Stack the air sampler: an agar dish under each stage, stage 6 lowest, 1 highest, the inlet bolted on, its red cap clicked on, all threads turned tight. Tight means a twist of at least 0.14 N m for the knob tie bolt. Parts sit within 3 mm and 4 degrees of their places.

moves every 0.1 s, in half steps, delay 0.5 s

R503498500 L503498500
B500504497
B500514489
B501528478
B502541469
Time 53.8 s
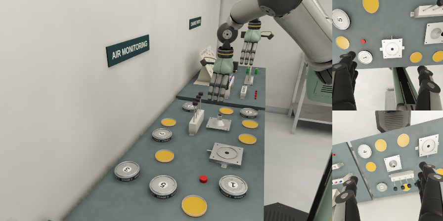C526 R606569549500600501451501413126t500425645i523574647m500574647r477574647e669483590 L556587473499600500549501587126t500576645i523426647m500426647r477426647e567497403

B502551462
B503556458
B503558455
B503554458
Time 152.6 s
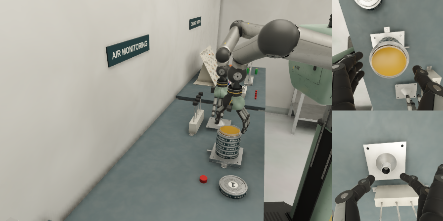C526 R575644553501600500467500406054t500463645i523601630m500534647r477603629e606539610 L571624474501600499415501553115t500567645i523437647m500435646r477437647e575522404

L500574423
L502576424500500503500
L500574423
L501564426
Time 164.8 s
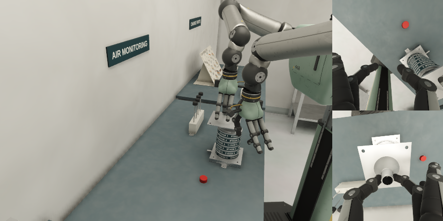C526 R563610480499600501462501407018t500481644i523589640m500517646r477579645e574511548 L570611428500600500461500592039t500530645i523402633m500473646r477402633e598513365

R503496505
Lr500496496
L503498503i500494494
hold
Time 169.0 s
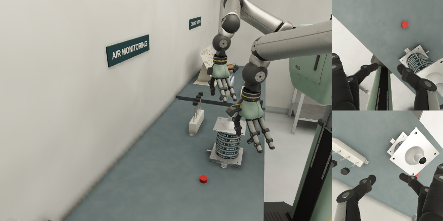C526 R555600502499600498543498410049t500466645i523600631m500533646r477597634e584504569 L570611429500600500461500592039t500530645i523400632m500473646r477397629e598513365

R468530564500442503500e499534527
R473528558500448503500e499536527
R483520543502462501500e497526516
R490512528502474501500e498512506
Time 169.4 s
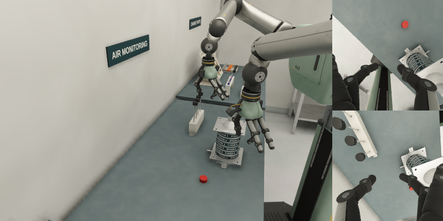C526 R545607520500600499585499447049t500466645i523601631m500533646r477601630e586507577 L570611429500600500461500592039t500530645i523397629m500473646r477397629e598513365

R496504512500486500500
R500500503
hold
hold
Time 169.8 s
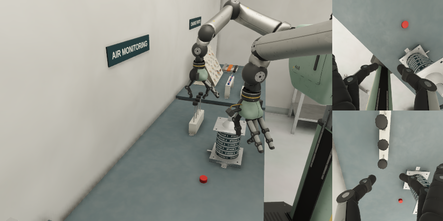C526 R537614534500600499599500485049t500466645i523601631m500533646r477602629e587514583 L570611429500600500461500592039t500530645i523397629m500473646r477397629e598513365

hold
hold
R503498497
hold
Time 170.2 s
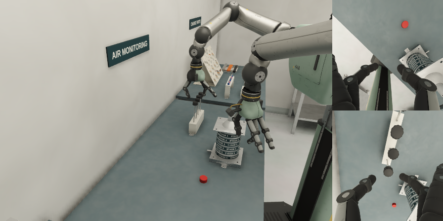C526 R536615537501600499600499494049t500466645i523601631m500533646r477602629e587514584 L570611429500600500461500592039t500530645i523397629m500473646r477397629e598513365

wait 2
R504512498501500498500t500504500i500502498m500497500
R505528497503500497500t500507500m500493500
R503532497t500510500m500490500
R501526498t500512500m500488500e488524496
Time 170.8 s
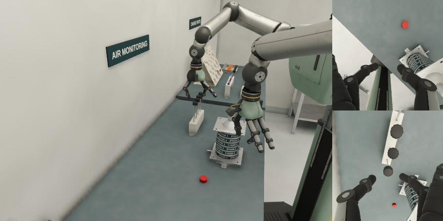C526 R536615536501600499600499494049t500466645i523601631m500533646r477602629e586514583 L570611429500600500461500592039t500530645i523397629m500473646r477397629e598513365

R503518500500500500500t500512500m500488500e490526500
R504512501t500503499m500497499e492524501
R502506501t500509497i500501499m500488496r500497503
Rt500514494i500498502m500479491r500495504
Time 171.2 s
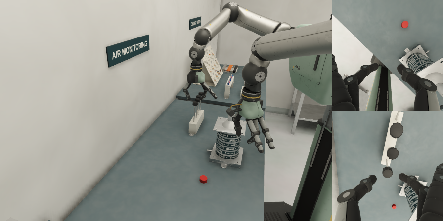C526 R537619536502600501600498494042t500469645i523600632m500529646r477602629e584517582 L570611429500600500461500592039t500530645i523397629m500473646r477397629e598513365

Rt500519493i500495504m500473488r500494505
Ri500494505r500494505
Ri500493505r500494505
Ri500494504r500493505
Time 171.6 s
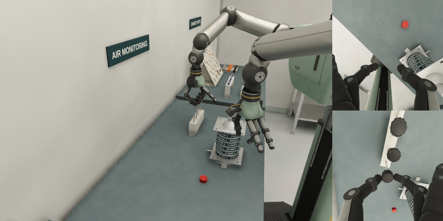C526 R537623536503600501600497494023t500479645i523600632m500520646r477602629e583521583 L570611429500600500461500592039t500530645i523397629m500473646r477397629e598513365

Rr500493505
Ri500495503r500493504
Ri500494503r500493504
R503496500i500494503r500493504
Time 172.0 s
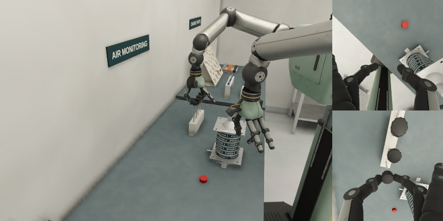C526 R536624536502600501600498494019t500481644i523595636m500517645r477596634e583521583 L570611429500600500461500592039t500530645i523397629m500473646r477397629e598513365

R503484500i500495503r500493504
R503466500i500495503r500494503
R503442500
R504426498502498501500e513458493
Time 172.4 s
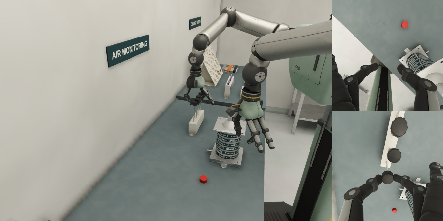C526 R537623536502600501600498494019t500481644i523588640m500517645r477588640e583521583 L570611429500600500461500592039t500530645i523397629m500473646r477397629e598513365

R505416494502488501500i500499500r500498501e515446484
R505412484500474500500e515446479
R508420468500456500500
R511430452500442500500i500498500
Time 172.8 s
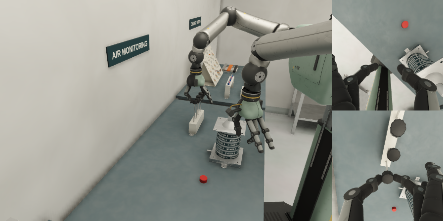C526 R537619536502600501600498494019t500481644i523582644m500517645r477581644e585518583 L570611429500600500461500592039t500530645i523397629m500473646r477397629e598513365

R514440444500436500500
R516444439502434501500
R520450434502434501500
R523456431500434500500e502462450
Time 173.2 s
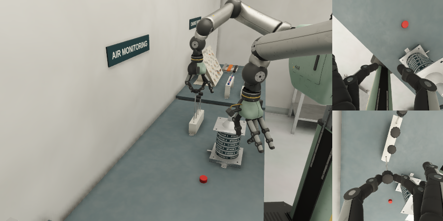C526 R537601533502600501600498508019t500481644i523580644m500517645r477578645e589506580 L570611429500600500461500592039t500530645i523397629m500473646r477397629e598513365

R522462428500432500500e503464446
R522468428500434500500e501472444
R523472424500434500500e499476440
R523476424500436500500e499478440
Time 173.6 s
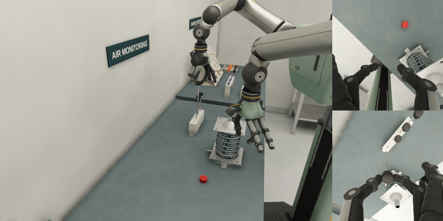C526 R540588521500600503585498553019t500481644i523577645m500517645r477578645e589498571 L570611429500600500461500592039t500530645i523397629m500473646r477397629e598513365

R523478421500434500500e500478436
R523482424501434498500e503480436
R526488423501434498500
R529494426500436500500
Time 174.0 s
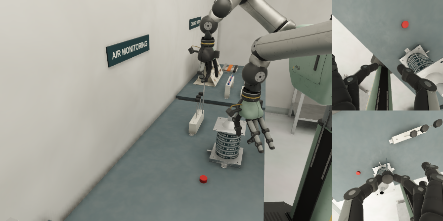C526 R543581507499600503554498584019t500481644i523577645m500517645r477578645e590492562 L570611429500600500461500592039t500530645i523397629m500473646r477397629e598513365

R529502433500442500500e495502449
R524508448500452500500
R519510461498464499500
R513508474498476499500
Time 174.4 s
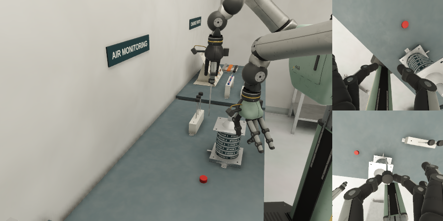C526 R549577488499600504501496600019t500481644i523577645m500517645r477578645e591486545 L570611428500600500461500592039t500530645i523397629m500473646r477397629e598513365

R509504489500486500500
hold
R503498503
hold
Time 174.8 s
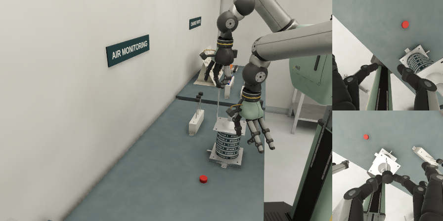C526 R553577475498600504464495593019t500481644i523577645m500517645r477578645e591486537 L570611428500600500461500592039t500530645i523397629m500473646r477397629e598513365

hold
hold
R502498504
hold
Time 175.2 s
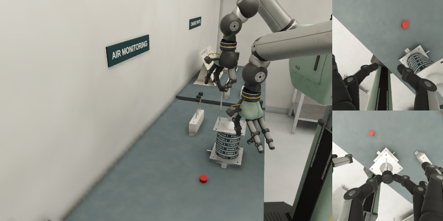C526 R555579471498600504453495588019t500481644i523577645m500517645r477578645e591486534 L570611428500600500461500592039t500530645i523397629m500473646r477397629e598513365

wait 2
R496498499500500503500
R489496494
R491500492
R495506496
R497510500
R500510503
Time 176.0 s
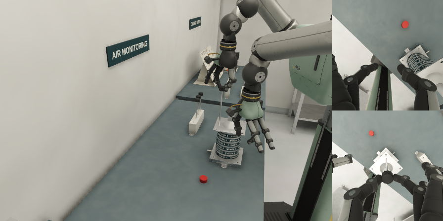C526 R555579471497600504453495588019t500481644i523577645m500517645r477578645e591486534 L570611428500600500461500592039t500530645i523397629m500473646r477397629e598513365

R502508504
R503508503
R503508503
R503506503
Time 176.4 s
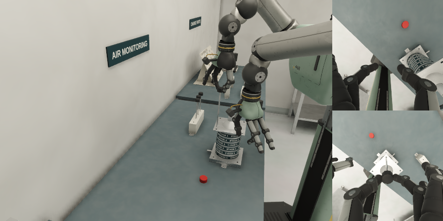C526 R552580469496600504453495588019t500481644i523577645m500517645r477578645e590487532 L570611428500600500461500592039t500530645i523397629m500473646r477397629e598513365

R503502503
R503500503
hold
hold
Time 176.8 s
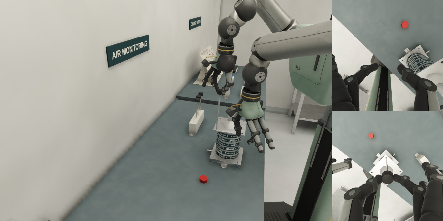C526 R552582470496600504453495588019t500481644i523577645m500517645r477578645e589488532 L570611428500600500461500592039t500530645i523397629m500473646r477397629e598513365

R502510501
R502526501
R502550501503500500500
R500570503
R500584503
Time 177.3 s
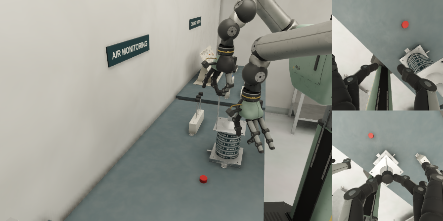C526 R552583470496600504453495588019t500481644i523577645m500517645r477578645e589488532 L570611428500600500461500592039t500530645i523397629m500473646r477397629e598513365

R502584504
R502570504
R503556505
R503536503
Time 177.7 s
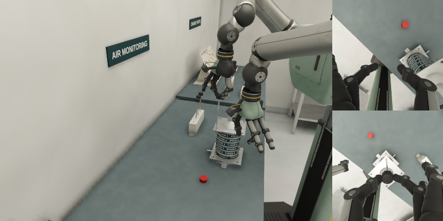C526 R552591469497600505453494588019t500481644i523577645m500517645r477578645e585493530 L570611428500600500461500592039t500530645i523397629m500473646r477397629e598513365

R503520503
hold
hold
hold
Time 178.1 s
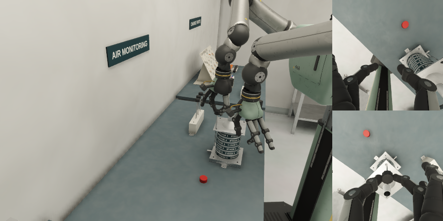C526 R551608470497600506453494588019t500481644i523577645m500517645r477578645e579502529 L570611428500600500461500592039t500530645i523397629m500473646r477397629e598513365

R503506503498500499500
R504514501
R502520501498500499500
R502520501
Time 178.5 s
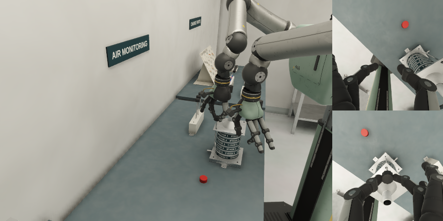C526 R552612470497600506453493588019t500481644i523577645m500517645r477578645e578503528 L570611428500600500461500592039t500530645i523397629m500473646r477397629e598513365

R503518503
R503514503
R503510503
R503508503
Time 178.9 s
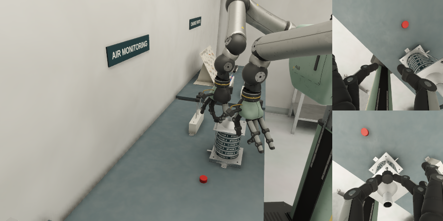C526 R552615470497600505453495588019t500481644i523577645m500517645r477578645e577505528 L570611428500600500461500592039t500530645i523397629m500473646r477397629e598513365

R502508504
R500508503
R502504501
hold
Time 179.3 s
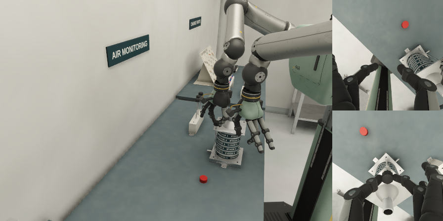C526 R552618470498600505453495588019t500481644i523577645m500517645r477578645e576507528 L570611428500600500461500592039t500530645i523397629m500473646r477397629e598513365

hold
hold
R502496504
R503488505
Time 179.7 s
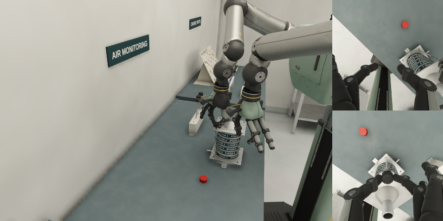C526 R552620470497600505453495588019t500481644i523577645m500517645r477578645e576508528 L570611428500600500461500592039t500530645i523397629m500473646r477397629e598513365

R505476504
R504466501
R504468501
R503474503e511482496
R502486501t500518493m500475490e507490495
hold
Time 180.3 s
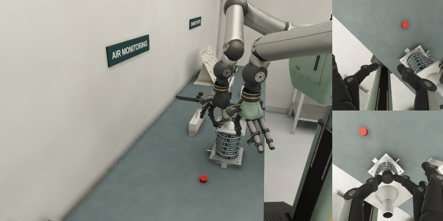C526 R552618470498600505453495588019t500481644i523577645m500517645r477578645e576507528 L570611428500600500461500592039t500530645i523397629m500473646r477397629e598513365

hold
hold
R503504503504500501500
R503510503
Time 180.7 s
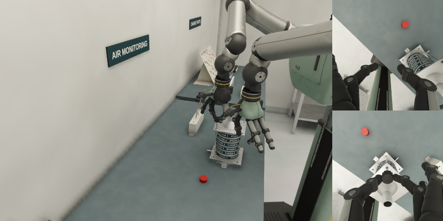C526 R552612470497600505453495588019t500481644i523577645m500517645r477578645e578503529 L570611428500600500461500592039t500530645i523397629m500473646r477397629e598513365

R503516503m500474488
R502520501502502501500
R500520503
R502516504
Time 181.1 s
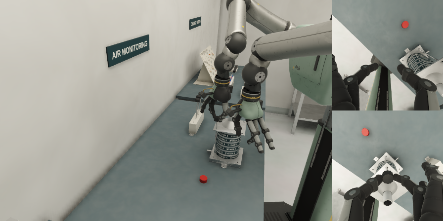C526 R552612470498600505453494588019t500481644i523577645m500518646r477578645e578503527 L570611428500600500461500592039t500530645i523397629m500473646r477397629e598513365

R503510503
R503508503
R502508501
R500506503
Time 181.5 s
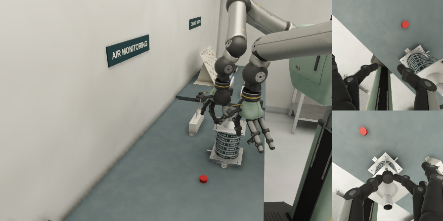C526 R552617470497600508453492588019t500481644i523577645m500518646r477578645e577506525 L570611428500600500461500592039t500530645i523397629m500473646r477397629e598513365

R502504504
hold
hold
hold
